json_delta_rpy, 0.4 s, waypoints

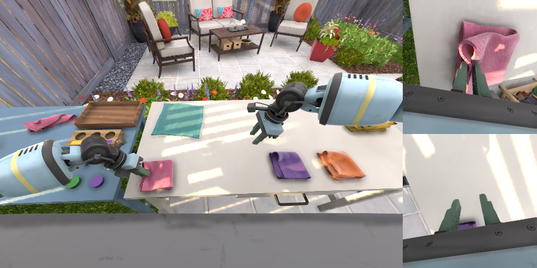R 501 -219 913, 4 21 -98, 100 1 4, 36. L 385 233 816, 0 -42 -91, -1 -91 42, 11. Base. Head 0 52. Camera 162 0 1360, 62 0 -78, 0 -100 0

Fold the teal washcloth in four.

{"right": {"position": {"x": 0.0, "y": -0.1, "z": 0.0}}, "left": {"position": {"x": 0.4, "y": 8.6, "z": 3.7}, "rotation": {"roll": -0.2, "pitch": 0.0, "yaw": 0.0}, "grip": 0.32}, "base": {"forward": 0.2, "left": 0.0, "turn_left": 0.0}, "head": {"pan": 0.1, "tilt": 0.0}}
